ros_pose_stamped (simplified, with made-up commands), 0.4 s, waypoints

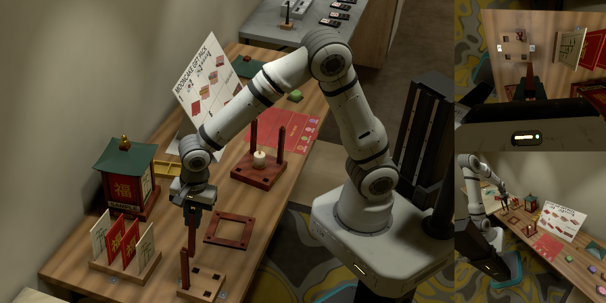R 504 -177 180, 5 -1 -100, 64 -77 5, 15. Base. Camera 1015 732 1242, -44 -65 -62, -83 56 1
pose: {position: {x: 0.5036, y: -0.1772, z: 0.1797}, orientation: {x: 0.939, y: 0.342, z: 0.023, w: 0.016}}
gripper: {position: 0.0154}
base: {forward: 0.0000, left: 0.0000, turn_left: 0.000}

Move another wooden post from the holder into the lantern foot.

pose: {position: {x: 0.4389, y: -0.2584, z: 0.1875}, orientation: {x: 0.856, y: 0.490, z: 0.073, w: 0.151}}
gripper: {position: 0.0003}
